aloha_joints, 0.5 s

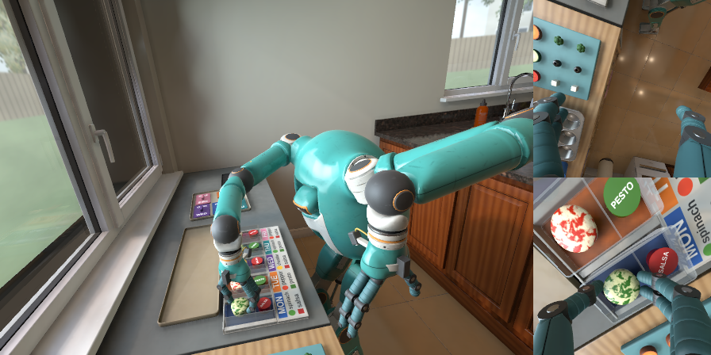R joints 110 -1 -71 49 82 -88 -62, 471 199 40, -3 2 -100, -70 71 4, 47, tips 0 -34 145, 12 28 146, -12 32 147. L joints 90 143 -73 130 -66 79 -168, 252 483 192, -1 2 -100, -100 -5 1, 126, tips 0 83 141, 12 -82 142, -12 -82 142. Torso joints 409. Base. Camera 551 765 604, -30 -89 -34, -93 35 -9
[1.575, 2.499, -1.271, 2.274, -1.151, 1.371, -2.928, 1.00, 0.000, 0.083, 0.141, 0.012, -0.082, 0.142, -0.012, -0.082, 0.142, 1.924, -0.016, -1.237, 0.859, 1.431, -1.528, -1.085, 0.37, 0.000, -0.034, 0.145, 0.012, 0.028, 0.146, -0.012, 0.032, 0.147, 0.409, 0.000, 0.000, 0.000]

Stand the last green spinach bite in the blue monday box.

[1.575, 2.500, -1.271, 2.274, -1.151, 1.371, -2.928, 1.00, 0.000, 0.083, 0.141, 0.012, -0.083, 0.141, -0.012, -0.083, 0.142, 1.937, -0.009, -1.226, 0.869, 1.436, -1.544, -1.079, 0.39, 0.000, -0.034, 0.145, 0.012, 0.032, 0.146, -0.012, 0.033, 0.147, 0.409, 0.000, 0.000, 0.000]
